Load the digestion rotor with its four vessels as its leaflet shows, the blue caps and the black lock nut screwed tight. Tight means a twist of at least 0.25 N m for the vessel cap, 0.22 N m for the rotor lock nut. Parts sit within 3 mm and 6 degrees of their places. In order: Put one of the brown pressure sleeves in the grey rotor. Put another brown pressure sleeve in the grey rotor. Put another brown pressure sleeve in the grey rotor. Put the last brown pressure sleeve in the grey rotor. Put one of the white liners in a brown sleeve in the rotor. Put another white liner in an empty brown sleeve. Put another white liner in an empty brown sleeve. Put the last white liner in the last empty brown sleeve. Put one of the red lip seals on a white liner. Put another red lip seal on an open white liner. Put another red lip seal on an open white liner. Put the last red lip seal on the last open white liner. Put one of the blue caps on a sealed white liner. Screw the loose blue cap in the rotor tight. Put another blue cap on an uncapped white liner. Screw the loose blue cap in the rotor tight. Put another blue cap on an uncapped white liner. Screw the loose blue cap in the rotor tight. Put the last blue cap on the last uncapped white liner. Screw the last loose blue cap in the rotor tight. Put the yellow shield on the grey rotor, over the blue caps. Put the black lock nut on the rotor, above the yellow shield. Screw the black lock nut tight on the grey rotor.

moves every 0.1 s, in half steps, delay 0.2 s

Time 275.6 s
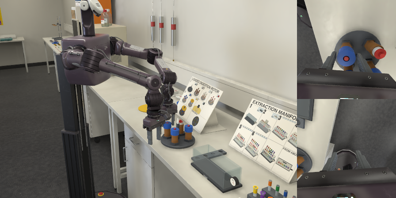C519 R503661572500600500433500426053e435559569 L524677656500600500590500544057e507585724

L497500504500436500460
L497498504500466500460
L499498503500490500460
hold
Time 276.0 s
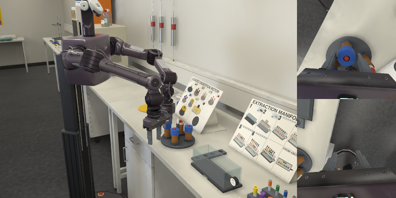C519 R503661572500600500433500426053e435559569 L524677656500600500549500587057e507587724

L497500504500500500490
L497500504500500500490
L497500504500504500490
L497500504500524500500e502478490
